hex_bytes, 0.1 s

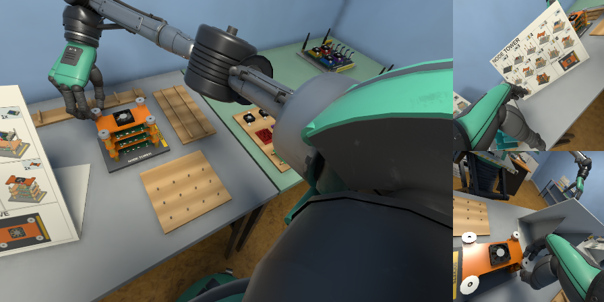R -275 361 391, -1 100 -3, -22 -4 -98, 25, tips 15 27 124, 24 67 125, 6 67 125, -10 41 59, -22 40 54. L -494 270 -116, 0 100 0, 29 0 -96, 96, tips 15 12 123, 21 -106 124, 4 -106 125, -13 -107 122, -28 -104 102. Base. Head -46 46. Camera 483, 7 78 62, 100 -10 0

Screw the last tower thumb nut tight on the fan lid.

8048068027FF8057C1B9B8008008007F380E7FE800800800800800800800800800800800800800800800000800800800800800800800800800800800800800800800800800800800800
